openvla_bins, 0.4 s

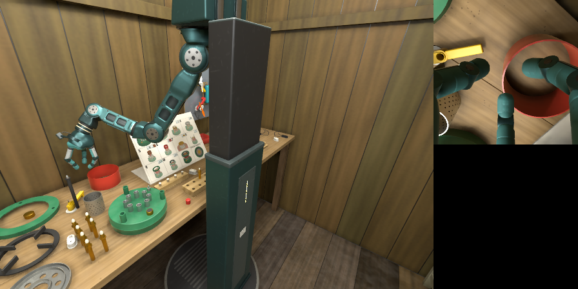R -592 88 867, -17 90 39, 54 -25 80, 38, tips 0 -27 153, 24 14 152, -24 14 152. Base. Camera 1352, 1 -92 -40

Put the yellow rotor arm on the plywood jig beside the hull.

119 183 109 132 113 92 66 128 128 128 128 128 128 128 128 128 128 128 128
